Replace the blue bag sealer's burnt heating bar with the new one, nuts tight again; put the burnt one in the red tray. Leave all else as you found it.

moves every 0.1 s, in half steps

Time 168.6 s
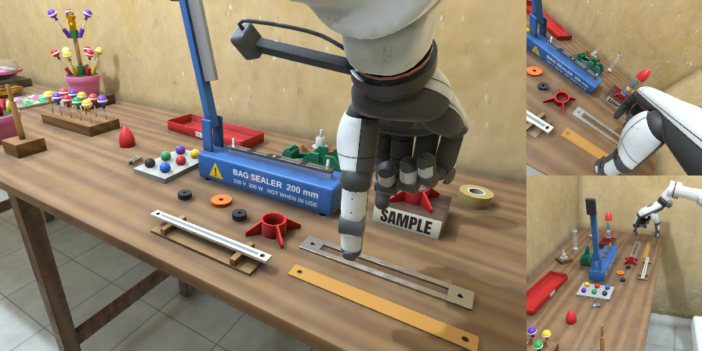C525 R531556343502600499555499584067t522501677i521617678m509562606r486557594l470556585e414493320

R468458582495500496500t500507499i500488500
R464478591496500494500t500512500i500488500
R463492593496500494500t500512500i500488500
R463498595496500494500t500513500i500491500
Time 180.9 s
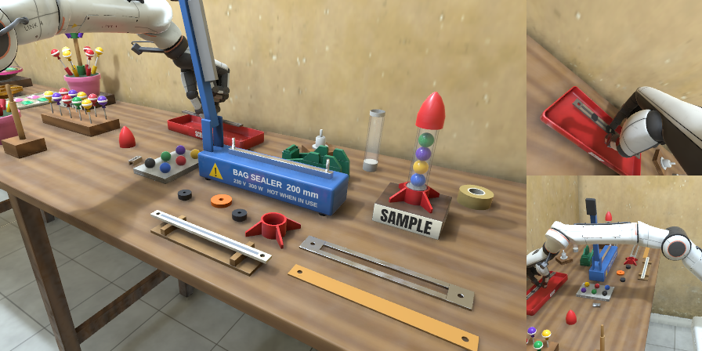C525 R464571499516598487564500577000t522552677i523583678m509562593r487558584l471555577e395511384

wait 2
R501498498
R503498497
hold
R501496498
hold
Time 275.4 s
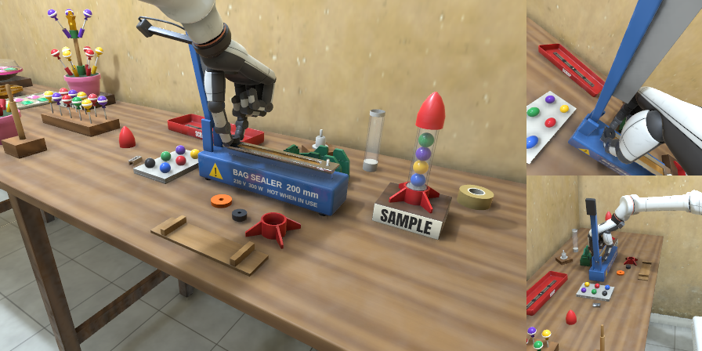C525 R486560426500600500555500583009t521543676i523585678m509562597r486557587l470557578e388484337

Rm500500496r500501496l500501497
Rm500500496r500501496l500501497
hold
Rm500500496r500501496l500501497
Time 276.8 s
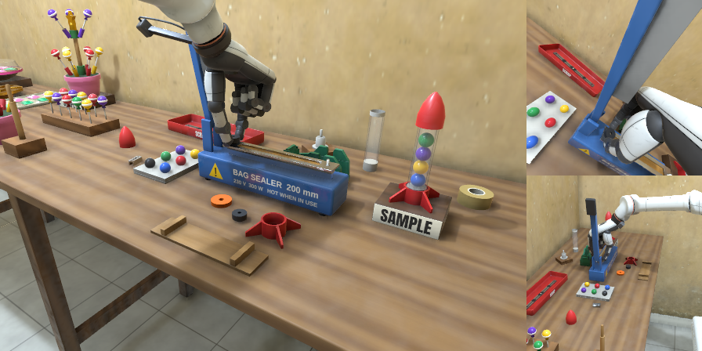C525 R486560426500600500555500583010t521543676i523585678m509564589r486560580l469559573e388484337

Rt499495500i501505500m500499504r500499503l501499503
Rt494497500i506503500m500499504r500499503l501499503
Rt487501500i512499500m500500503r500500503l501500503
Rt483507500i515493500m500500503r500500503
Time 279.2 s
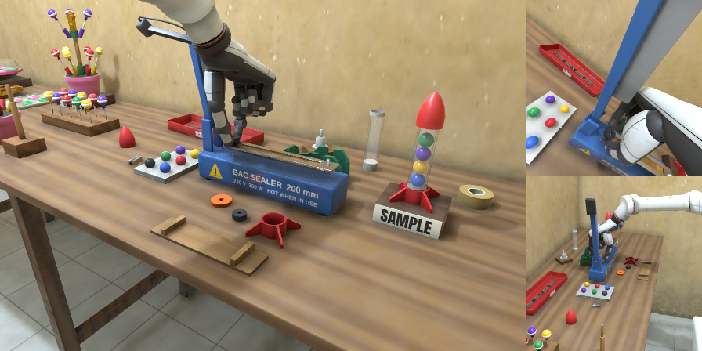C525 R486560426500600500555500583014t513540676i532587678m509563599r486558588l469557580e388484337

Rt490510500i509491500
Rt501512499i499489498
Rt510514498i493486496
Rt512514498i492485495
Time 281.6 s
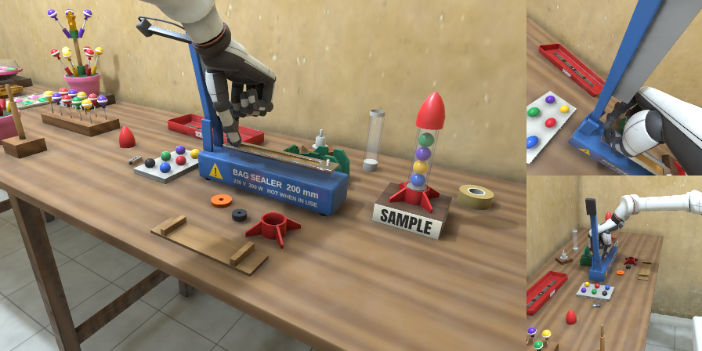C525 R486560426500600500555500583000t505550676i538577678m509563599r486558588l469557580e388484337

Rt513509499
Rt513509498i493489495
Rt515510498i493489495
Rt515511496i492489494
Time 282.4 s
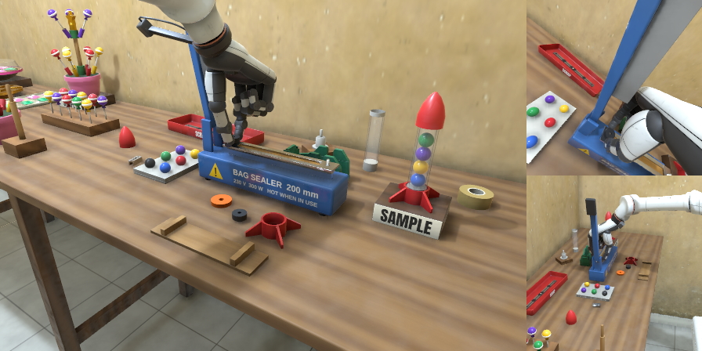C525 R486560426500600500555500583009t520543677i524584678m509563599r486558588l469557580e388484337

Rt503499500i498501500
Rt501496500i499504500
Rt500495500i499504500
Rt496497499i504503499
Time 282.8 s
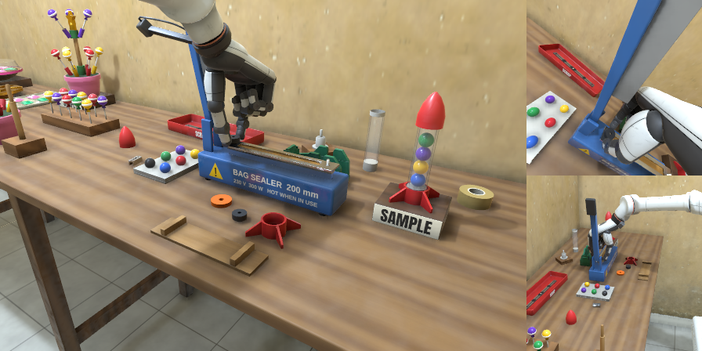C525 R486560426500600500555500583014t523540677i522587678m509563599r486558588l469557580e388484337

Rt488501500i511499500
Rt482506500i516495500
Rt483510500i515491500
Rt492510499i507491499
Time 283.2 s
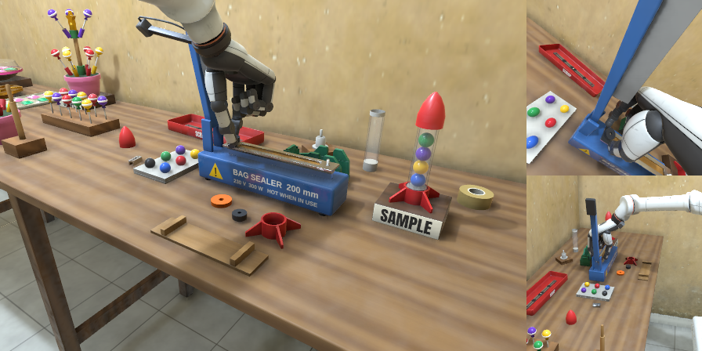C525 R486560426500600500555500583009t505543677i538584678m509563599r486558588l469557580e388484337

Rt503513499i498488498
Rt511514498i492485496
Rt514509499i493488496
Ri494489496
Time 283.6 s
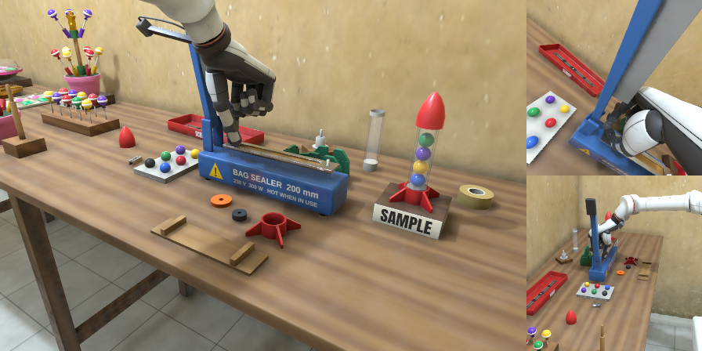C525 R486560426500600500555500583000t505551676i538577678m509563599r486558588l469557580e388484337

Rt514508499i494489495
Rt513510498i493489495
Rt514511497i492489494
Rt514512496i492488494
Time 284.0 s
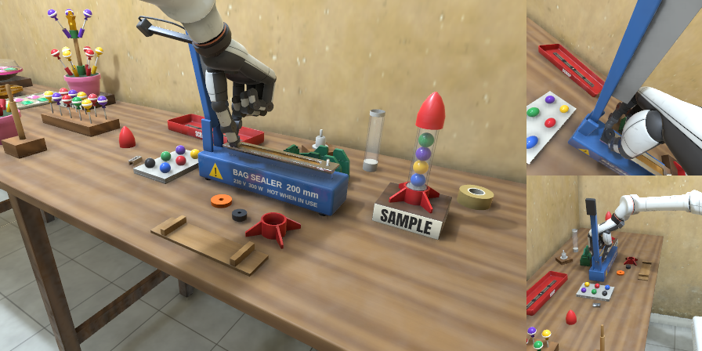C525 R486560426500600500555500583004t511546677i533581679m509563599r486558588l469557580e388484337

Rt514514495i493487494
Rt514515495i495485494
hold
Rt505500500i497500500
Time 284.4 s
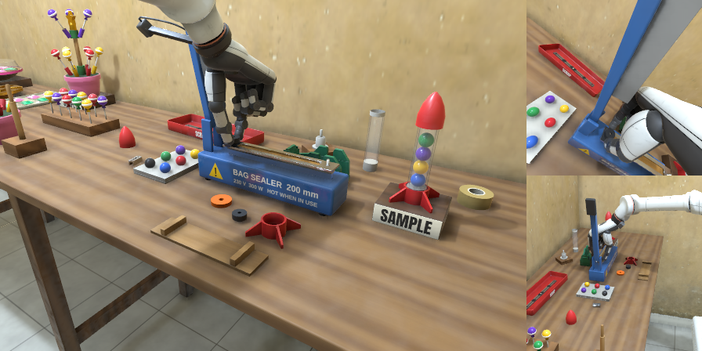C525 R486560426500600500555500583010t520543677i524584678m509563599r486558588l469557580e388484337

Rt503498499i498503500
Rt503496500i499505500
Rt499497499i501503499
Rt491499500i508501500
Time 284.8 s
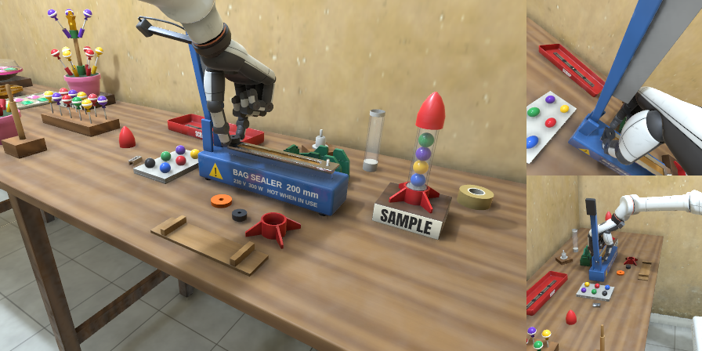C525 R486560426500600500555500583015t523539676i522588678m509563599r486558588l469557580e388484337

Rt483504500i514496500
Rt482509500i516492500
Rt489510500i511491500
Rt500511499i502490498
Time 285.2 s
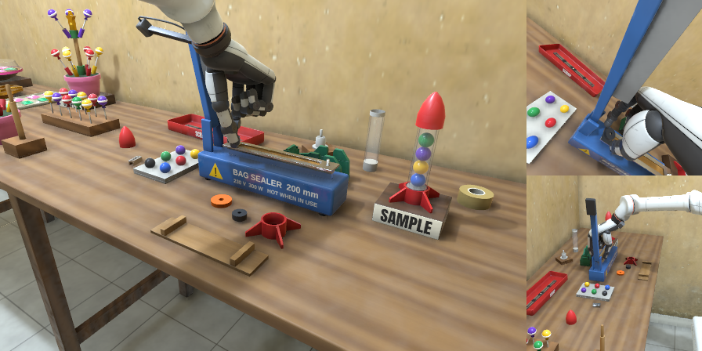C525 R486560426500600500555500583005t503546676i540582678m509563599r486558588l469557580e388484337

Rt509513498i495486496
Rt512514498i492485495
Rt513508500i493489497
Rt513508499i493490496
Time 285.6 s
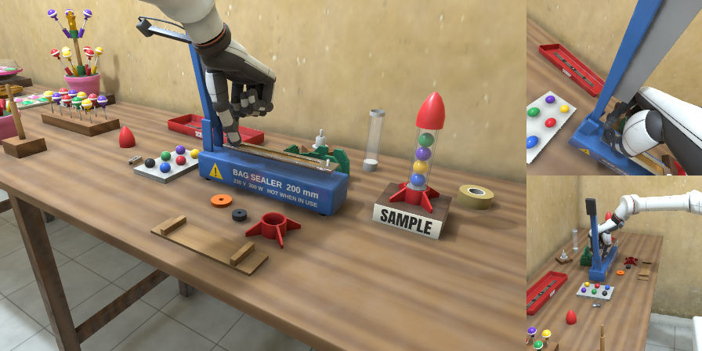C525 R486560426500600500555500583000t506550676i538577678m509563599r486558588l469557580e388484337

Rt514509498i493490495
Rt514510497i493489494
Rt515511496i493488494
Rt515513495i493487494
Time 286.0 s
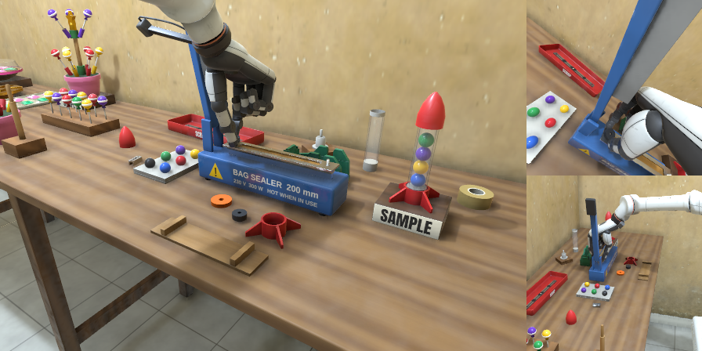C525 R486560426500600500555500583005t511546677i532582678m509563599r486558588l469557580e388484337

Rt515514495i494486494
Rt513516495i495485494
Rt511517495i498485495
Rt505499500i498502500
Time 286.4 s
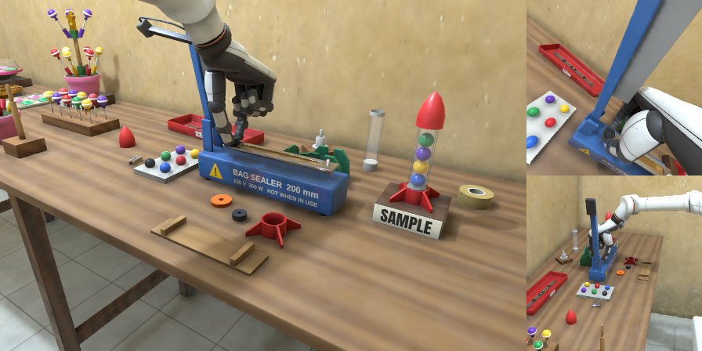C525 R486560426500600500555500584010t520542676i522584678m509563599r486558588l469557580e388484337

Rt503496500i499505500
Rt502496500
Rt495498500i505502500
Rt486502500i512498500
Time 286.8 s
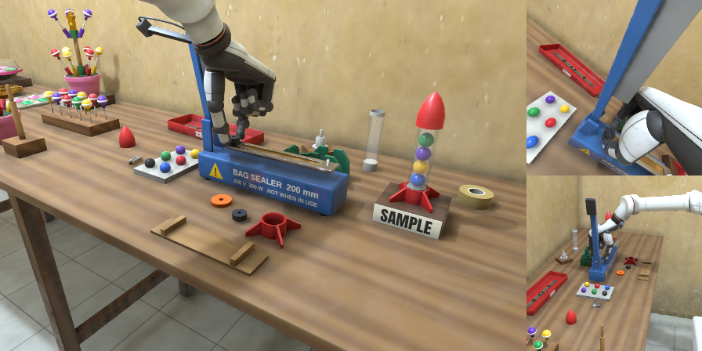C525 R486560426500600500555500583016t522539676i523588678m509563599r486558588l469557580e388484337

Rt482507500i517494500
Rt484509500i514492500
Rt495511499i506491499
Rt505513499i496487497
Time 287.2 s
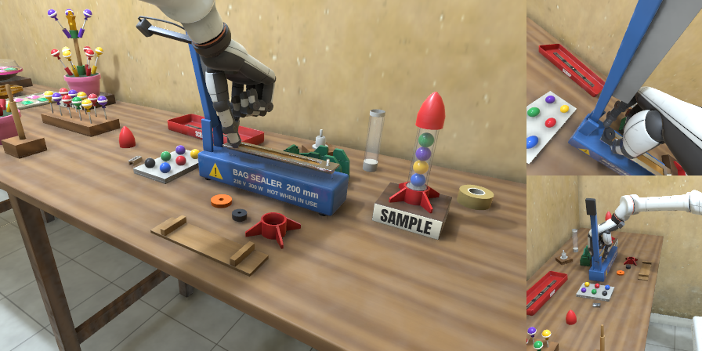C525 R486560426500600500555500583003t502547677i541580678m509563599r486558588l469557580e388484337

Rt512515498i492484495
Rt513509499i493489496
Rt513508499
Rt514508499i494490496
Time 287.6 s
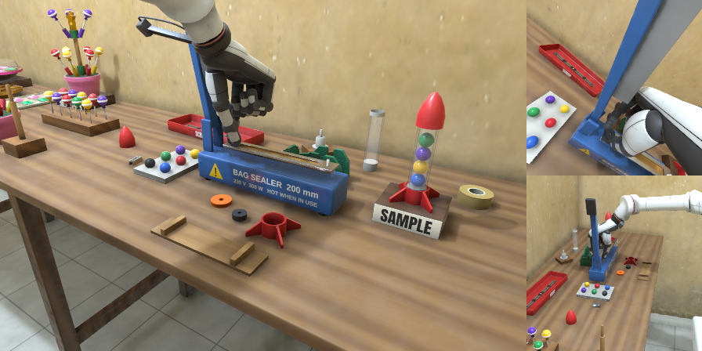C525 R486560426500600500555500583000t506550676i537578678m509563599r486558588l469557580e388484337

Rt514509498i493490495
Rt515510497i493489495
Rt515511497i493489495
Rt515512496i494488494
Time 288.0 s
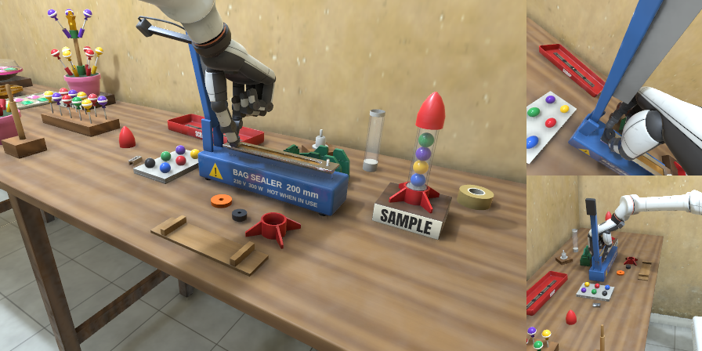C525 R486560426500600500555500584004t509547676i532581678m509563599r486558588l469557580e388484337

Rt515513496
Rt514514496i496486495
Rt507498500i497501500
Rt505496500i498504500
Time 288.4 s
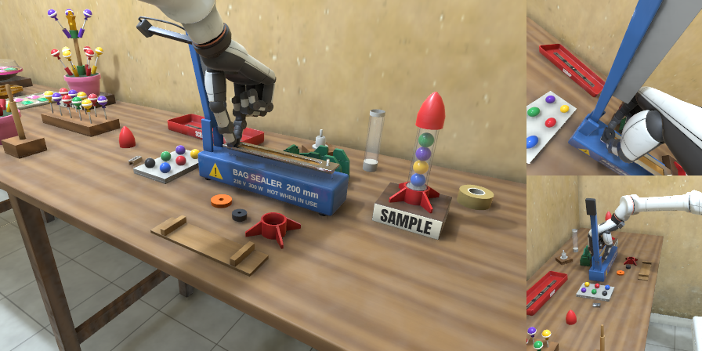C525 R486560426500600500555500584009t514544676i526584678m509563599r486558588l469557580e388484337

Rt503495500i500505500
Rt498497500i503503500
Rt492501500i508499500
Rt487505500i512494500
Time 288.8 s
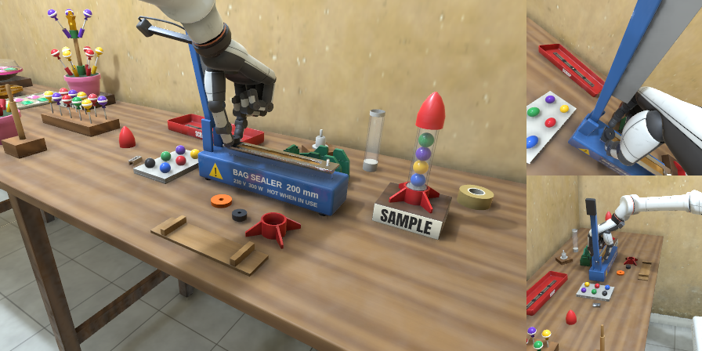C525 R486560426500600500555500583015t514539676i529588678m509563599r486558588l469557580e388484337

Rt487509500i512492500
Rt494509500i507492499
Rt503511500i499490498
Rt510514499i493486496
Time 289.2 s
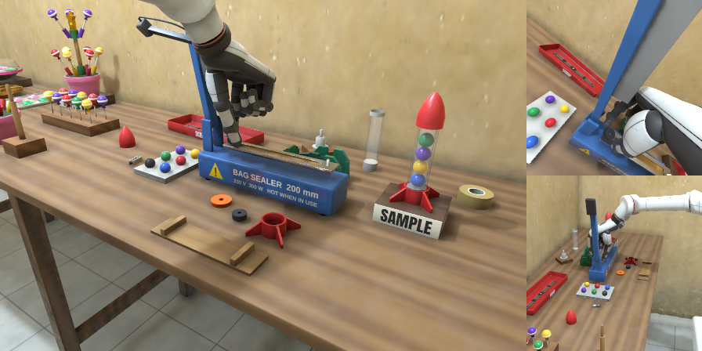C525 R486560426500600500555500583000t504550676i540578677m509563599r486558588l469557580e388484337

Rt512514498i492485495
Rt513508499i494489496
hold
Rt513508499
Ri495489496
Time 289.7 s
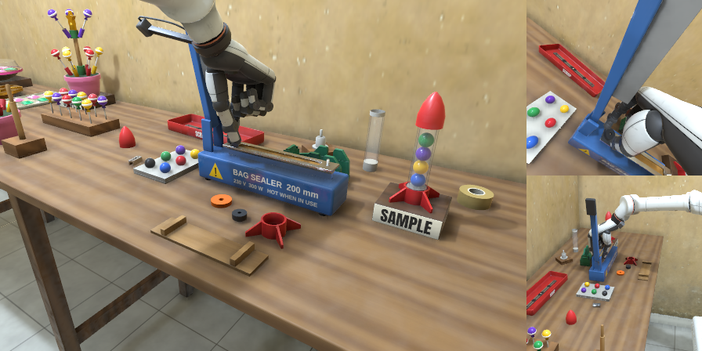C525 R486560426500600500555500584000t506550676i537578678m509563599r486558588l469557580e388484337

Rt513509498i494490495
hold
Rt514509498
hold
Ri496489496
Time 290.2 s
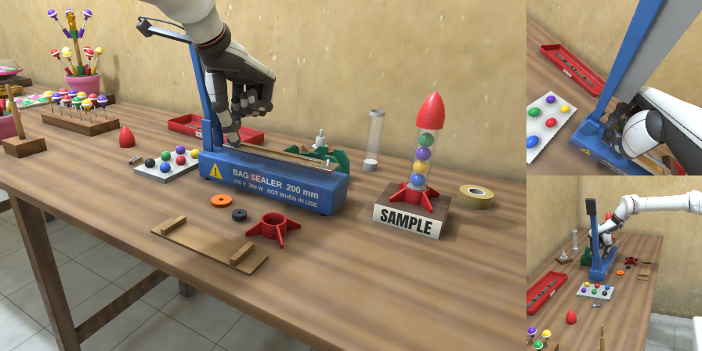C525 R486560426500600500555500584001t506549675i535579678m509563599r486558588l469557580e388484337

Rt502497500i501503500
Rt500494501i502505500
Ri503504500
Rt498498501i503501500
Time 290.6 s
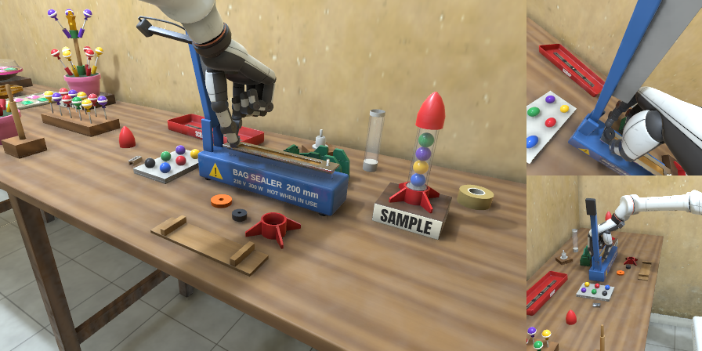C525 R486560426500600500555500584008t506544676i537584678m509563599r486558588l469557580e388484337

Rt496502500i504498500
Rt496504500i504497500
Rt498505500i503496500
Rt503507500i499493499
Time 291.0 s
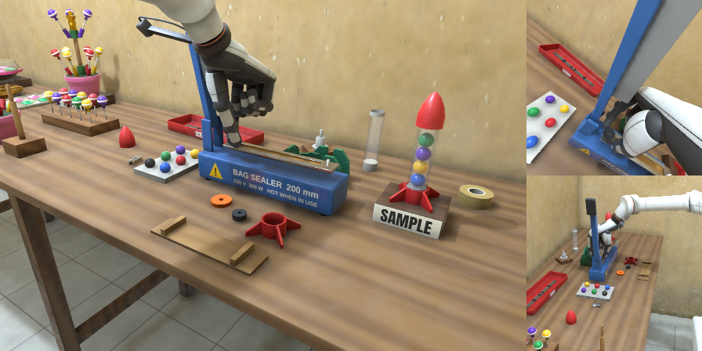C525 R486560426500600500555500583002t502548676i541580678m509563599r486558588l469557580e388484337

Rt509511499i494488497
Rt512513498i491485495
Rt514508499i493489496
Rt513508499
Ri495490496
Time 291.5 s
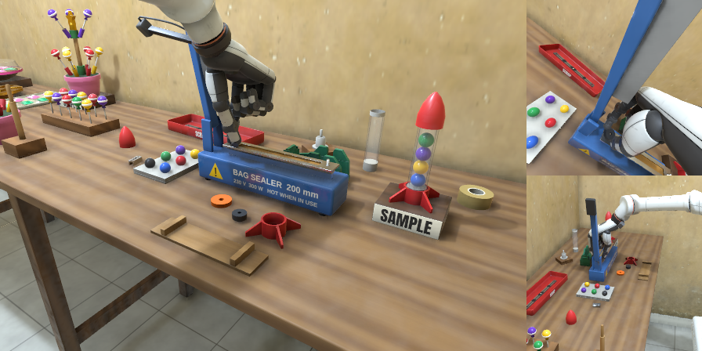C525 R486560426500600500555500584000t506550676i537578678m509563599r486558588l469557580e388484337

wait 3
Rt513509499i495489496
hold
hold
Rt510511498i496488495
Rt505504499i499495497
Rt499497500i503502499
Rt499495500i503504500
Rt503493501i499506501
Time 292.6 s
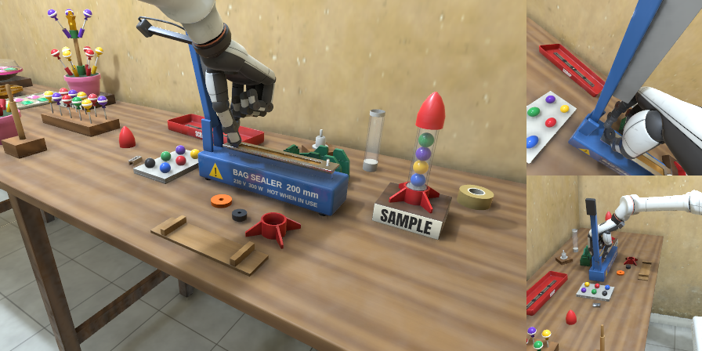C525 R486560426500600500555500584002t504548676i539580677m509563599r486558588l469557580e388484337

Rt509491500i492508500
Rt514492500i487507500
Rt513495500i487505500
Rt499502501i500501501m500500501
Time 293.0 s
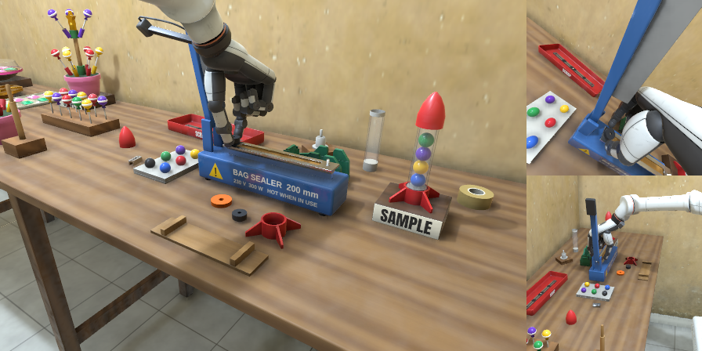C525 R486560426500600500555500583016t518539676i526589678m509563599r486558588l469557580e388484337

Rt503502500i496503500m500499506r500499504l500500502
Rt503502500i496503500r500498505
R498496499t505499500i495503500l500500502
R498484499t503493500i498507500r500500503l500499502
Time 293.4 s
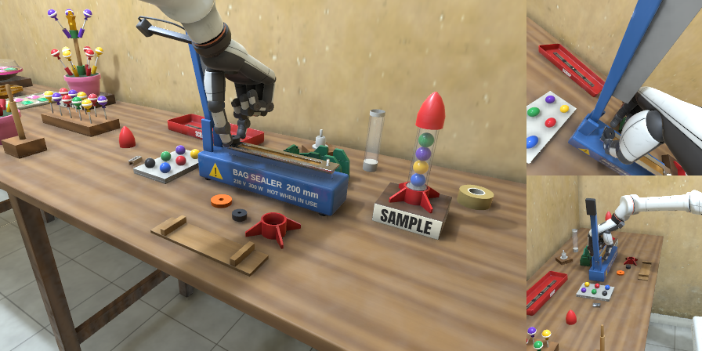C525 R486560426500600500555500583015t520540677i522592678m509562605r486556592l469557582e388484337

R500468496t502491500i499507500
R501458478t501494500
R502460455t500498500l501499501
R506472431
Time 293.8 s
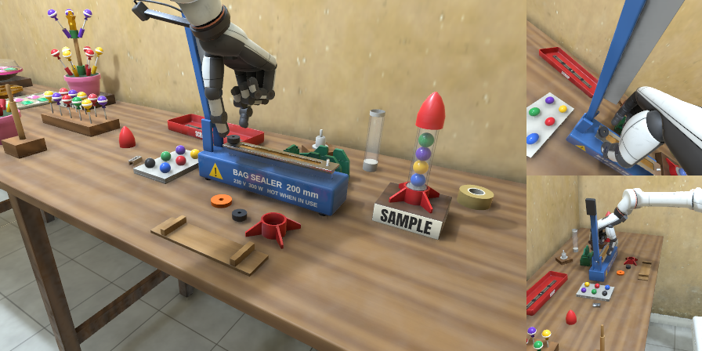C525 R486552421501600500555500583026t522533677i521599678m509562605r486557594l469556583e386483334

R508490412l501499501
R509502401
R508506403
R508518412
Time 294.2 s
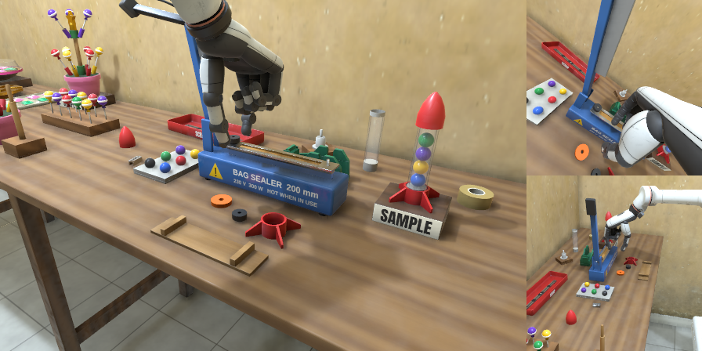C525 R488552402501600501555499583026t522533677i521599678m509562605r486557594l470555584e380481328

R506532422
R505548439
R504558456
R504564471
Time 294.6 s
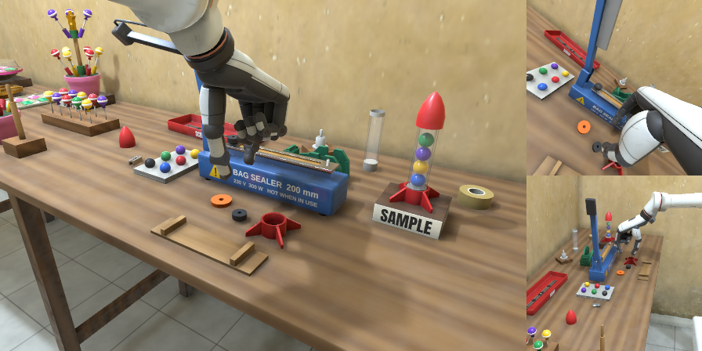C525 R490561388500600501555499583026t522533677i521599678m509562605r486557594l470555584e378481326

R501560483
R500548491
R499534497
R498518499
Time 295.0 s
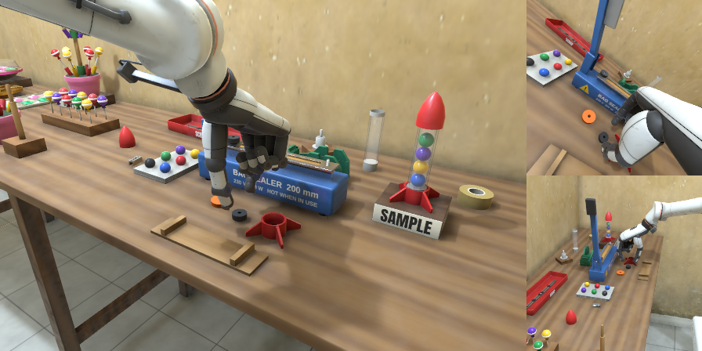C525 R490572385500600500555500583026t522533677i521599678m509562605r486557594l470555584e380481327

R498504499500498500500
hold
hold
hold
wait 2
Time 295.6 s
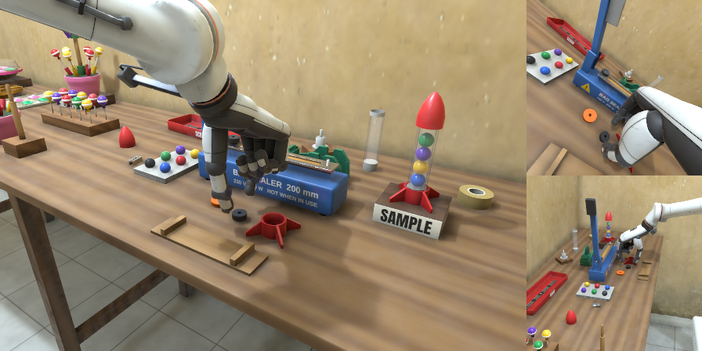C525 R490573385500600500554500584026t522533677i521599678m509562605r486557594l470555584e381481327

R500508500
R500518500
R498526499
R498528499
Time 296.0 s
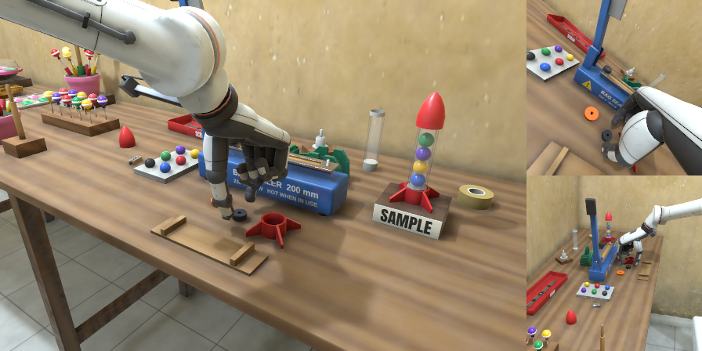C525 R490577385500600500554500584026t522533677i521599678m509562605r486557594l470555584e382482327

R498526499
R500520500
R500510500
hold
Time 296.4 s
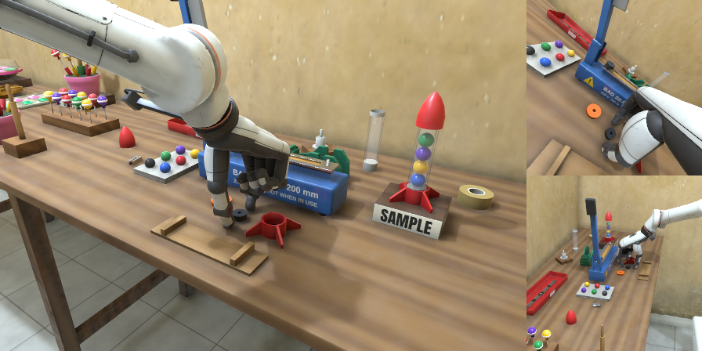C525 R490581385500600500554500584026t522533677i521599678m509562605r486557594l470555584e383482327

hold
Rt500505500i500495500
hold
Rt500505500i500494500
Rt499504500i500494500
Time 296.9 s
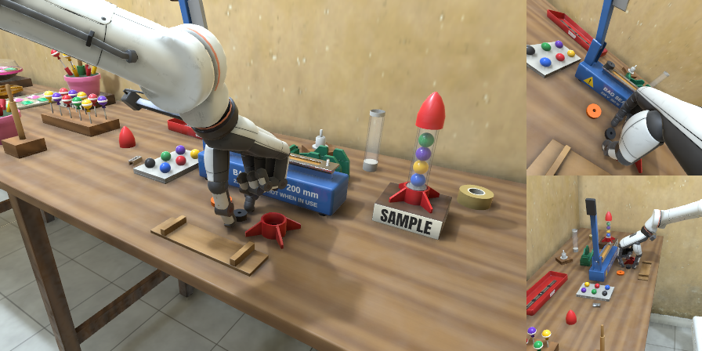C525 R490581385500600500554500584019t522538677i521595678m509562605r486557594l470555584e383482327

Rt499504500i500494500
Rt499504500i500494500
Rt500504500i501493500
Rt500504500i501493500
